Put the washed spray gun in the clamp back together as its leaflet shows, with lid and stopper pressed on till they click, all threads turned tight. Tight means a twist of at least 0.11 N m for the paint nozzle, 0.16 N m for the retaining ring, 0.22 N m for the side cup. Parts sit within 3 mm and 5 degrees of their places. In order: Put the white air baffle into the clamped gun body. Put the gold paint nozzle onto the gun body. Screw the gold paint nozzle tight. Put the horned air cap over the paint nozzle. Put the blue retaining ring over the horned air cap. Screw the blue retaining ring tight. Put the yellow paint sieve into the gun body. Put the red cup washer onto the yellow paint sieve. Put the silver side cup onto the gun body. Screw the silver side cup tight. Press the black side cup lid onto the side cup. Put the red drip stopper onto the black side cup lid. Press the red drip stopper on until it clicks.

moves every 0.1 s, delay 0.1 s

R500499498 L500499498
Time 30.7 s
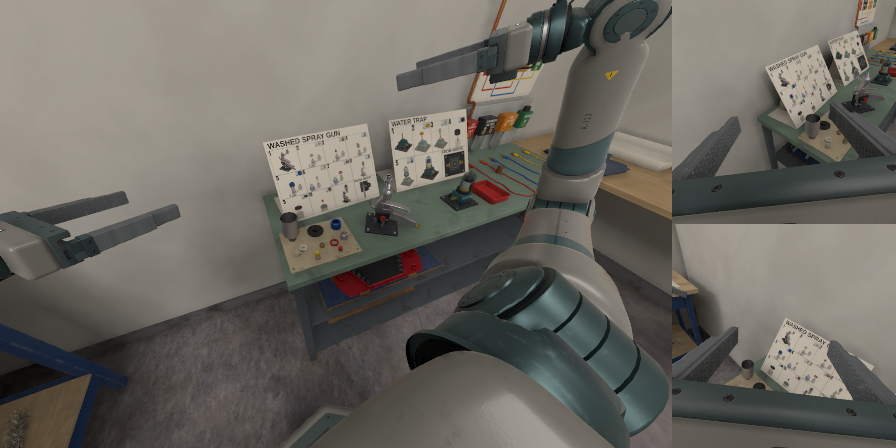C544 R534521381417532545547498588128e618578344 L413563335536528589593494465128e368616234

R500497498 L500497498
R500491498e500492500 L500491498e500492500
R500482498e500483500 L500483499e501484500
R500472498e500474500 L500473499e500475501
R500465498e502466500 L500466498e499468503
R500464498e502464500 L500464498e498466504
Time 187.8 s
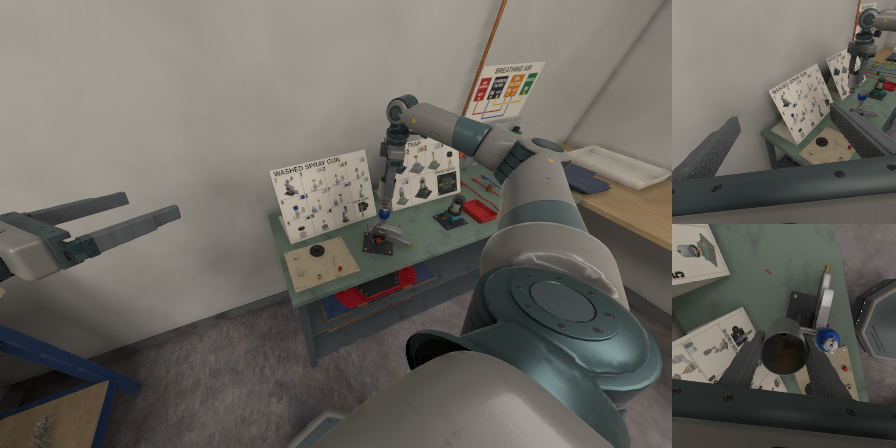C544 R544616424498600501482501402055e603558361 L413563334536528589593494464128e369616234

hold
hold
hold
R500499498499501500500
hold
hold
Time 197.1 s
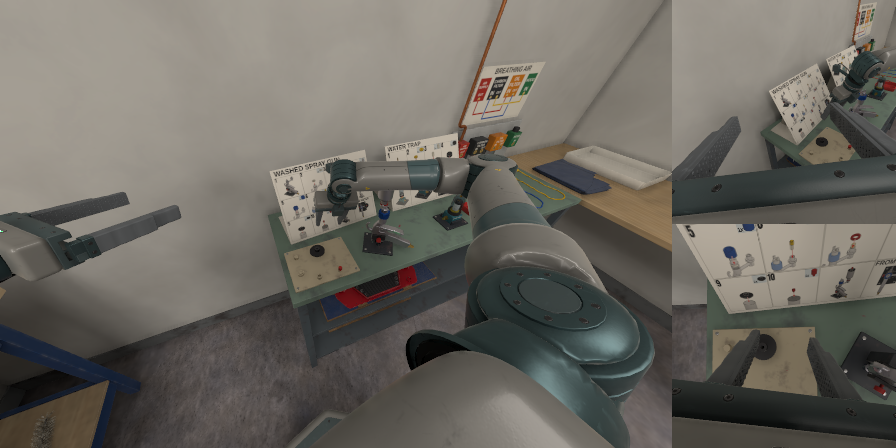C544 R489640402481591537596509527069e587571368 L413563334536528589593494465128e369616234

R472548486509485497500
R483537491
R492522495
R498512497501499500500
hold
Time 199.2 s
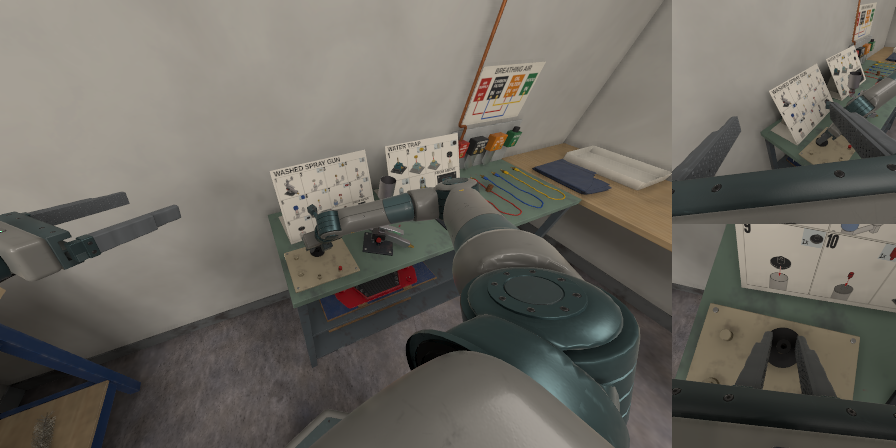C544 R479666398477587544589500546034e576586368 L413563334536528589593494464128e369616234

hold
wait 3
R501490499
R503480500500501500500
R511462504500503500500e510479503
R521447508500505500500e519470502
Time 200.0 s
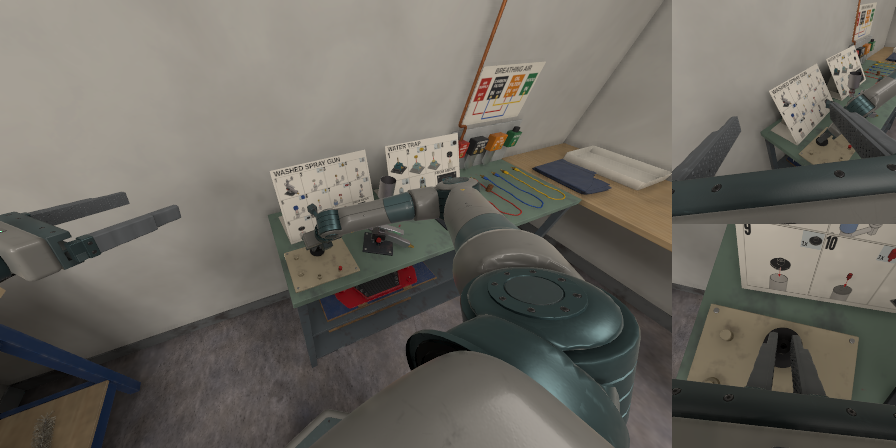C544 R479665398477587544589500546019e577585368 L413563334536528589593494464128e369616234

R532436513500507500500e526462500
R539430515499509500500
R543427517499511499500
R544425517499512499500
R544425517499513499500
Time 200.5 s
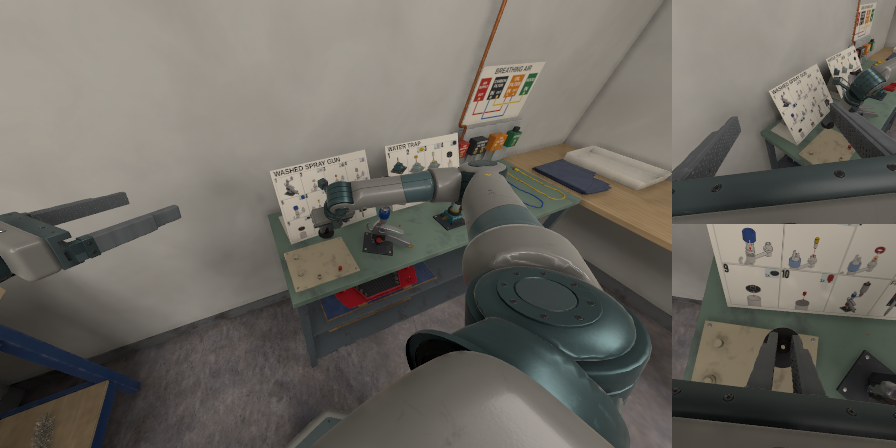C544 R490642403481587545593500538019e587572367 L413563334536528589593494464128e369616234

R544424518500513499500
R545425518500514500500
R546425518500514500500
R549429520500514500500
R554435522500513500500e523476487
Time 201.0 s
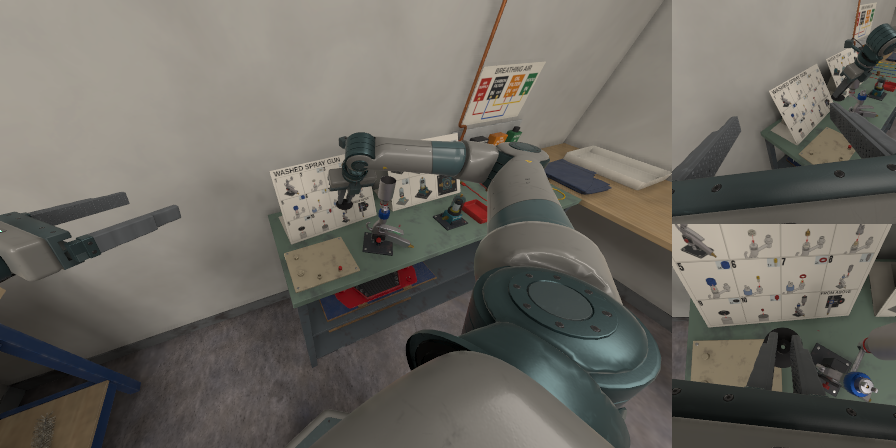C544 R507614410489587547598500521019e598561363 L413563334536528589593494464128e369616234

R562449525501512499500e529480482
R570463528501512499500
R573480530501510500500
R571493529501509500500
R554506522501506500500
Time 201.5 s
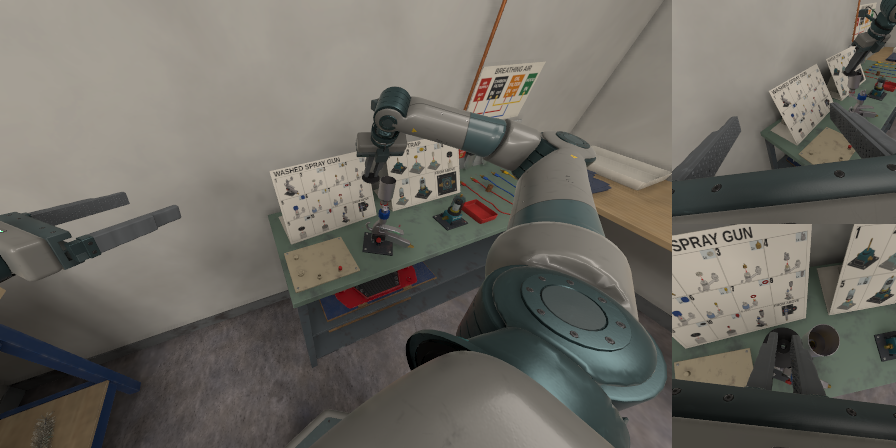C544 R533596421498587549600500504019e612553354 L413563334536528589593494464128e369616234

R535514513
R516513505
R506509501
hold
hold
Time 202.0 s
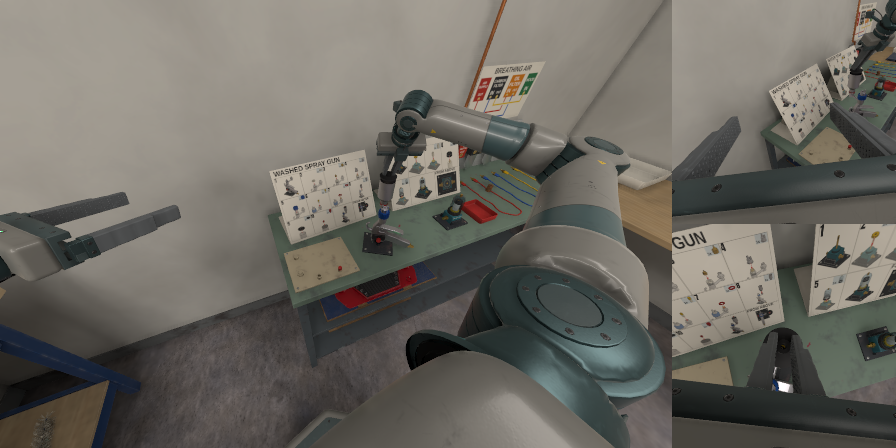C544 R544600426500587549600500500019e617554350 L413563334536528589593494464128e369616234

hold
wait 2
R500499498
R500500498
R500501498
R500502498
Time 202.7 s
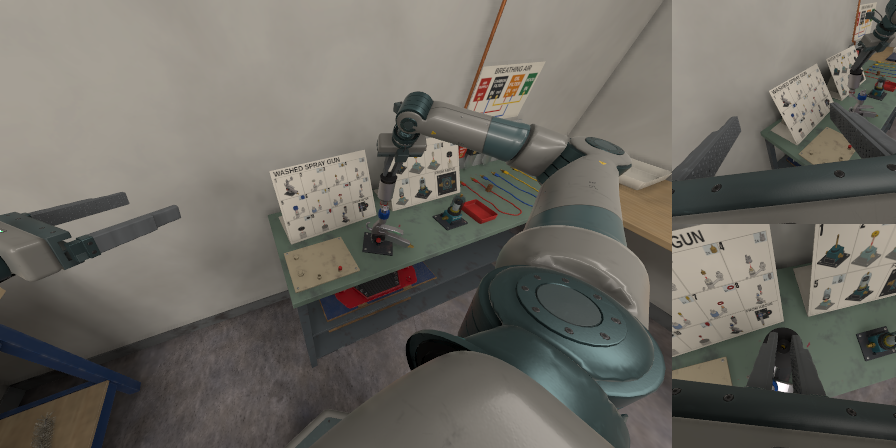C544 R544600426500587549600500500019e617554350 L413563334536528589593494464128e369616234

R500503498
R499503498
R499504498
R499505499
hold
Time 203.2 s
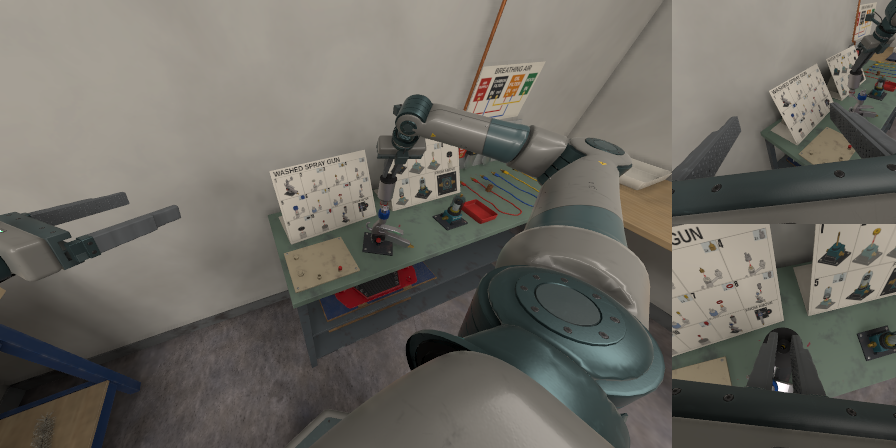C544 R544602426500587549600500500019e617554349 L413563334536528589593494464128e369616234

R500502499
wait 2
R500503499
R500504499
R500506499
R500507499
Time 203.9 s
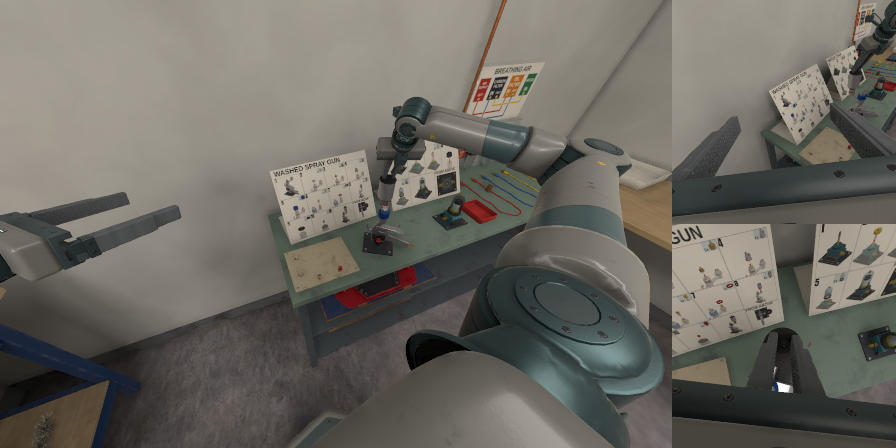C544 R544603427500587550600500500019e617554350 L413563335536528589593494464128e369616234

R500508499
R500509499
hold
R500508499
R500503499
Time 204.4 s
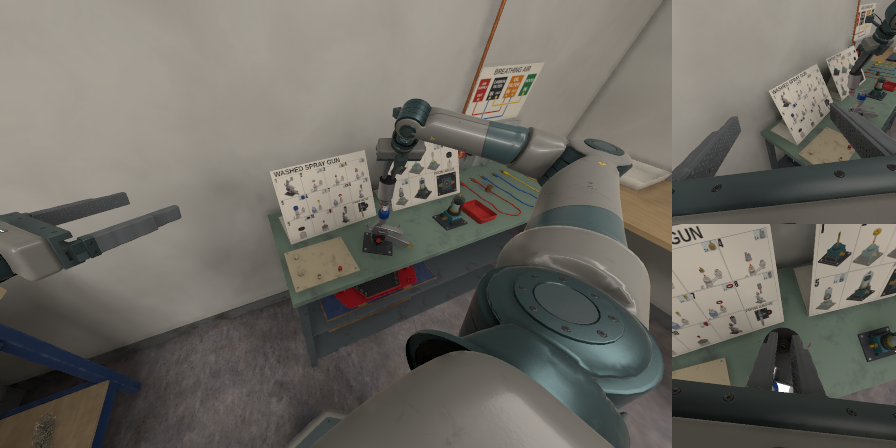C544 R544603427500586551600500500019e617554350 L413563335536528589593494464128e369616235

R500498499
R500497499
hold
hold
hold
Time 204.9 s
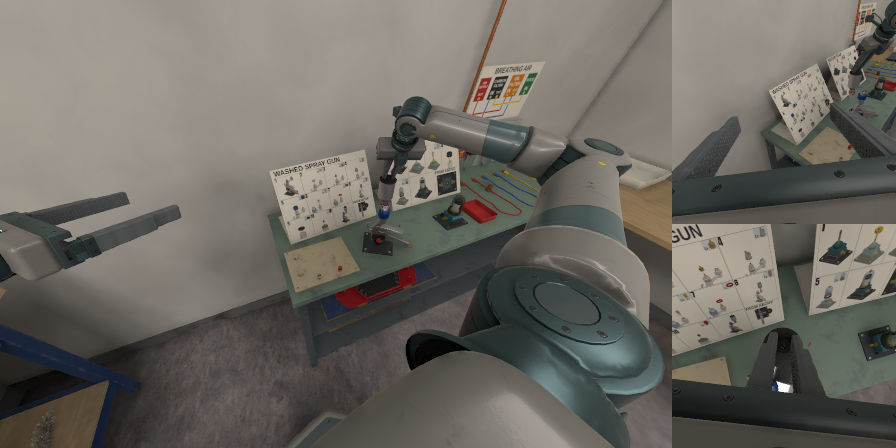C544 R544603426500587549600500500019e617554349 L413563334536528589593494464128e369616234

hold
R500497499500500500514
hold
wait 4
R499490497
R495483493
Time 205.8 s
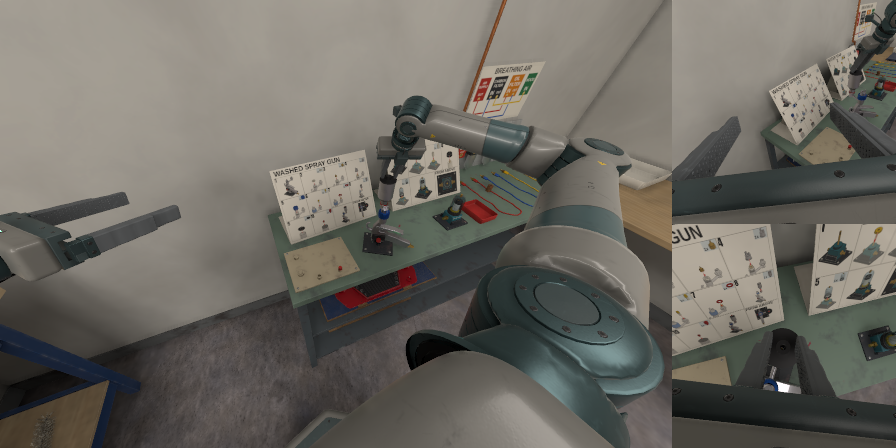C544 R544602426500587549600500500033e617554349 L413563334536528589593494465128e369616234

R482480478500498500500
R468486461500496500500
R455498446499493500500
R449511439499491499500
R450529440498490499500e484506515
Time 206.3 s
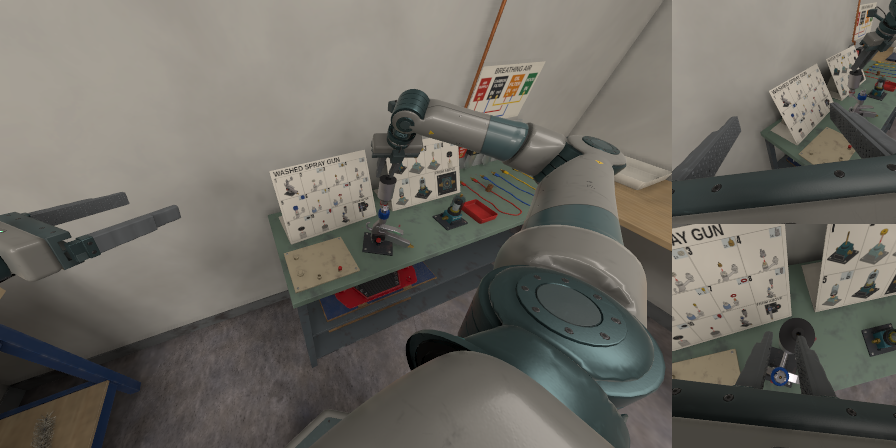C544 R537598418498587549600500503033e615554351 L413563334536528589593494464128e369616234

R454546444498489499500
R460559450498488500500
R463567454498488500500
R466571457498487500500
R466572458498488500500
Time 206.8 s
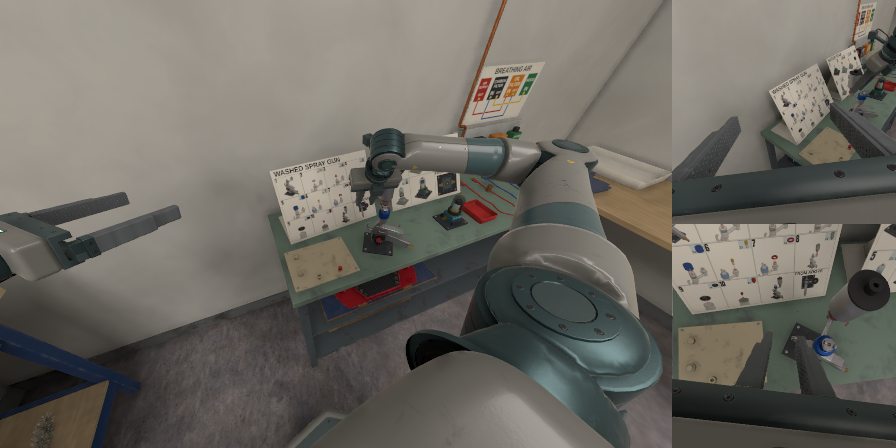C544 R518617396492588547598499519033e608560357 L413563334536528589593494464128e369616234

R466573458498488501500e476529513
R466572458499489501500
R468571460499490501500
R471568463500491501500
R479557472
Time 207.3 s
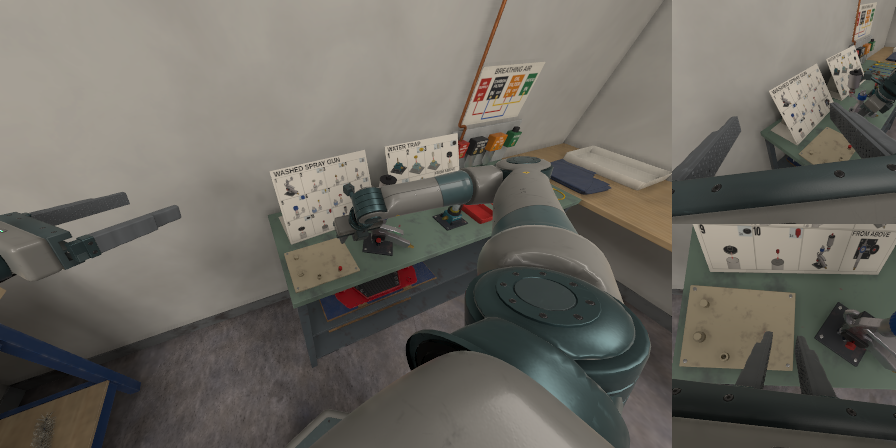C544 R506645381485589544594500533033e598572362 L413563334536528589593494465128e369616234

R487544481500496500500
R494527490
hold
hold
hold
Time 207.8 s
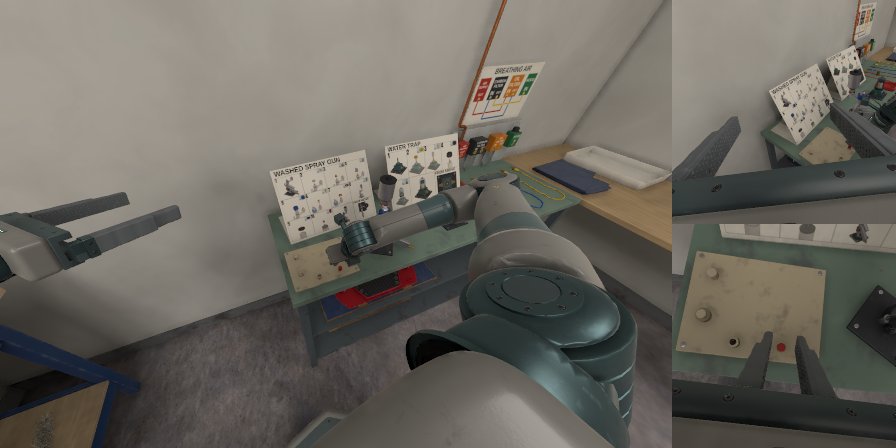C544 R502659376483589543593500537033e594580362 L413563334536528589593494465128e369616234

hold
hold
R500502499500500500494
R500507499
R500514499500499500500e497503501
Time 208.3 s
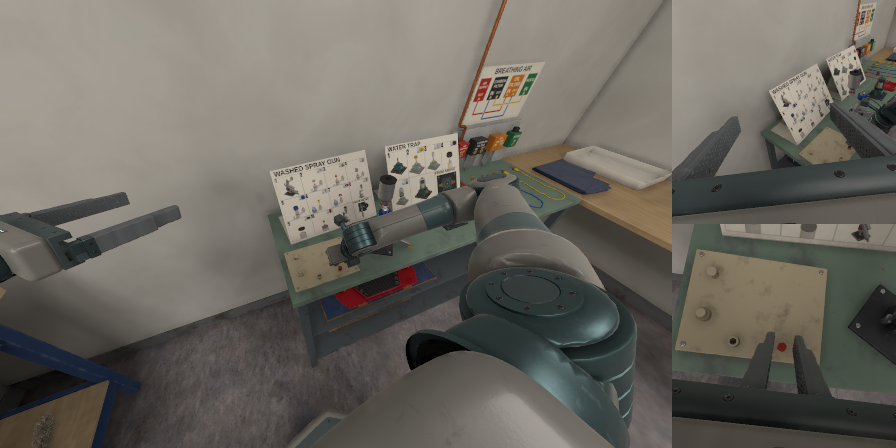C544 R501660376483589543593500537027e594580362 L413563334536528589593494465128e369616234

R500519499
R500518499
R500515499
R500509499500500501500
R500505499
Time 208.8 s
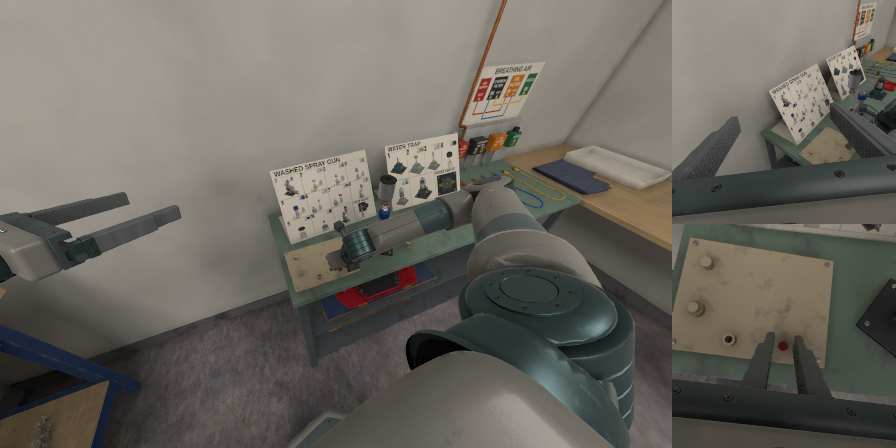C544 R501666376483589542592500538027e593582362 L413563334536528589593494465128e369616234

R500501499
hold
hold
R500499499500500500482
hold
hold
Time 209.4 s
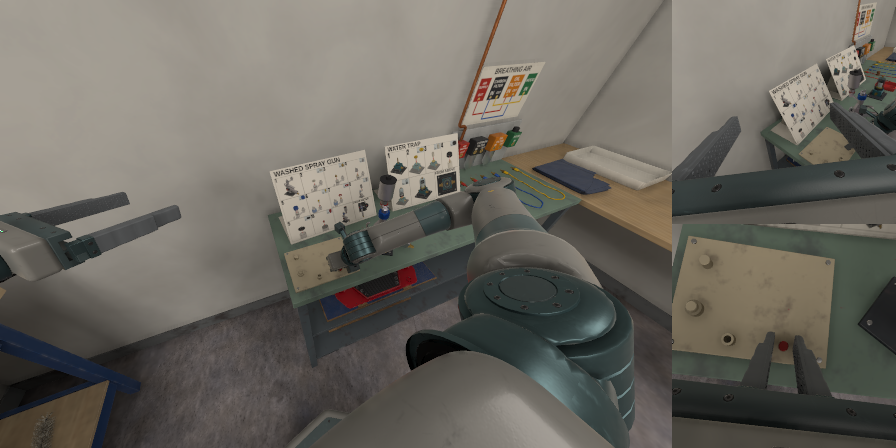C544 R501667376482589542593501538013e593582362 L413563334536528589593494464128e369616234

hold
hold
R500499499500500500495
R500499499500500500504
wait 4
R500490499
R501480500
R506461506500502500500
R512446513500504499500
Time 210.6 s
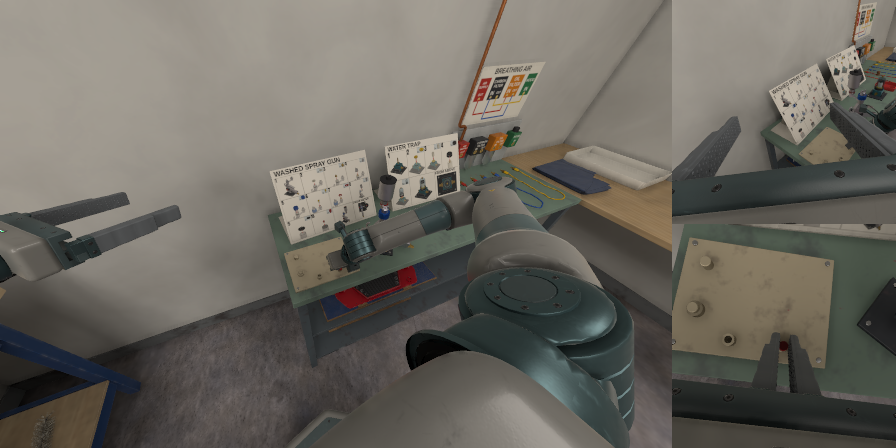C544 R501665376482589542592501538013e594581362 L413563334536528589593494464128e369616234

R519433522499506499500
R524427527499508499500e524459495
R527424530499509500500
R528423531500510500500
R528423531500510500500
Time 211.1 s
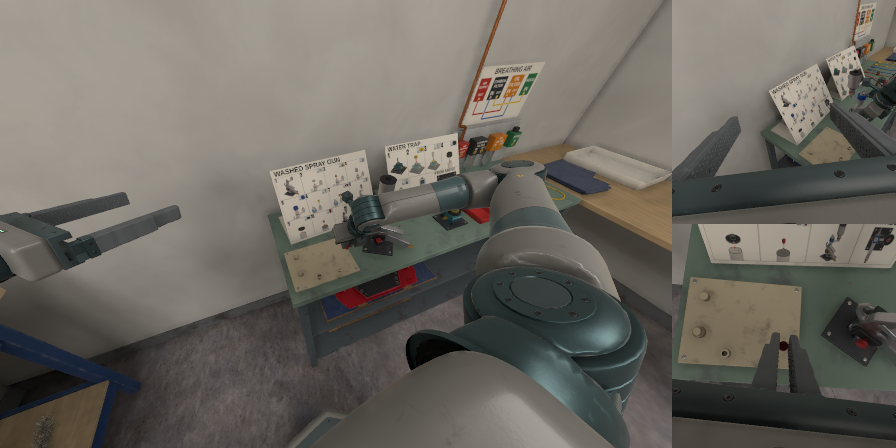C544 R508642384486589543595500531013e602569360 L413563334536528589593494464128e369616234

R528422532500511499500
R529422532500511499500
R529422532500511499500
R531425534500511500500
R534429537501511500500
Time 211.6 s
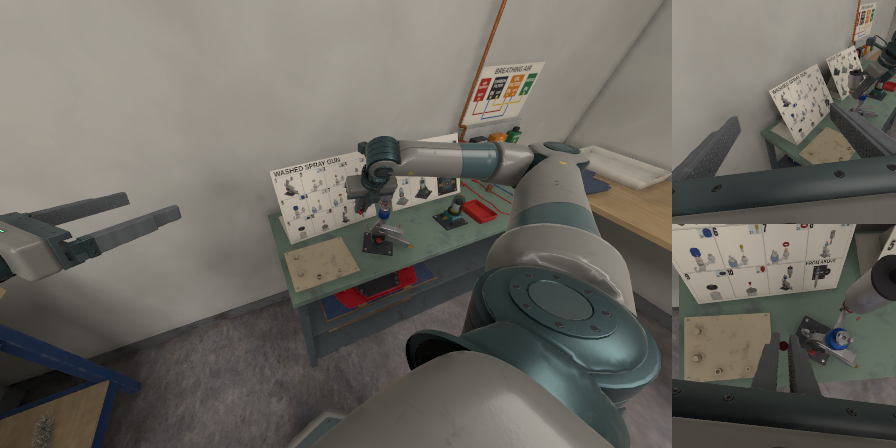C544 R519613397492589544598500518013e609558356 L413563334536528589593494464128e369616234

R540442545501510500500
R546457552501510500500
R550476557501509499500
R549491557501508499500
R538505543
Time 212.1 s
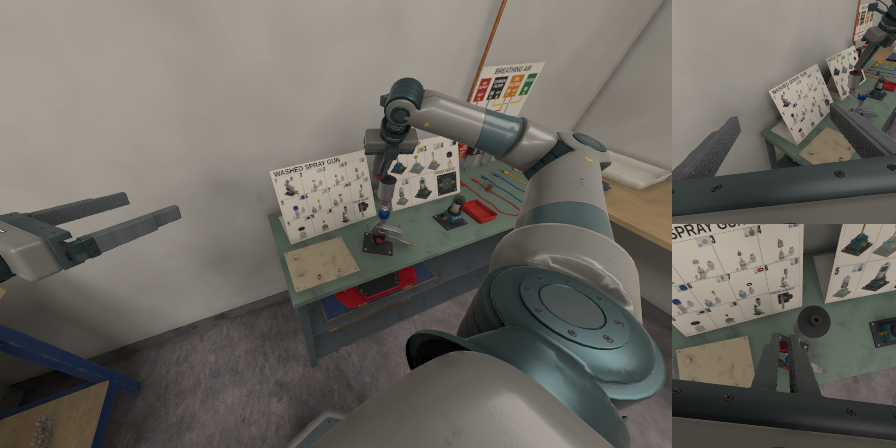C544 R534593414498590544600501504013e612553354 L413563334536528589593494464128e369616234

R524514527
R512514512
hold
R502503500501500500500
hold
